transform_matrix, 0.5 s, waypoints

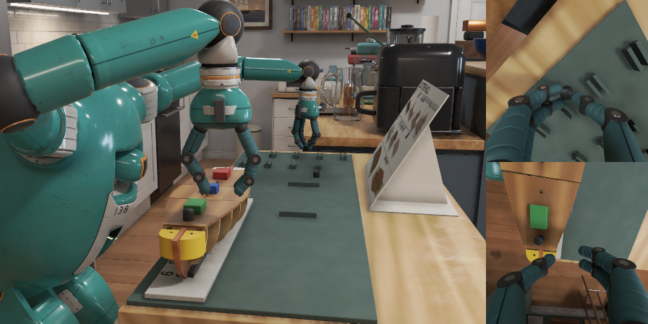R 438 -353 167, 1 1 -100, 99 17 1, 35, tips 0 -27 146, 12 25 146, -12 26 146. L 523 572 46, 0 0 -100, 71 -70 0, 9, tips 0 14 144, 12 -15 146, -12 -10 145. Base. Camera 597 -1119 384, -16 96 -23, 99 16 0
right matrix: -0.172 0.985 0.007 0.438 0.985 0.172 0.006 -0.353 0.004 0.008 -1.000 0.167; gripper: 0.035; thumb: 0.000 -0.027 0.146; index: 0.012 0.025 0.146; middle: -0.012 0.026 0.146
left matrix: 0.705 0.709 -0.001 0.523 0.709 -0.705 0.002 0.572 0.001 -0.002 -1.000 0.046; gripper: 0.009; thumb: 0.000 0.014 0.144; index: 0.012 -0.015 0.146; middle: -0.012 -0.010 0.145
base: 0.000 0.000 0.000

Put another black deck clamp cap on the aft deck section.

right matrix: -0.172 0.985 0.007 0.438 0.985 0.172 0.006 -0.353 0.005 0.008 -1.000 0.167
left matrix: 0.616 0.788 -0.007 0.482 0.788 -0.616 -0.003 0.399 -0.006 -0.003 -1.000 0.087; gripper: 0.000; thumb: 0.000 0.011 0.142; index: 0.012 -0.008 0.144; middle: -0.012 -0.010 0.144
